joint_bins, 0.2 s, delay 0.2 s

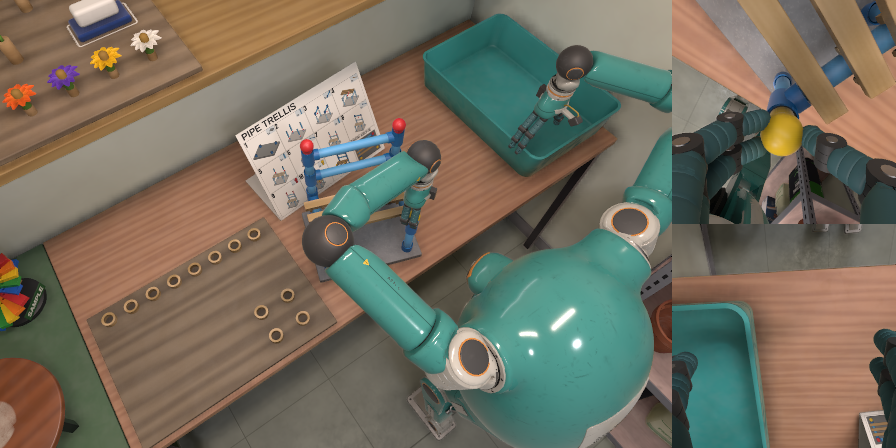R joints 89 96 -52 116 112 -102 -45, 375 -342 1098, 0 0 -100, 0 100 0, 126, tips 0 -75 146, 12 74 147, -12 74 147. L joints 122 49 -89 108 -67 77 22, 392 37 1031, -3 -2 -100, 52 -86 0, 21, tips 0 20 145, 12 -18 146, -12 -20 146. Torso joints 465. Base. Camera -20 517 2093, 41 -25 -88, -56 -83 -3

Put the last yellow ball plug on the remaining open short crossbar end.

128 128 128 128 128 128 128 255 128 128 128 128 128 128 128 128 128 126 127 127 130 125 126 129 12 128 128 128 128 128 128 128 128 128 128 128 128 128
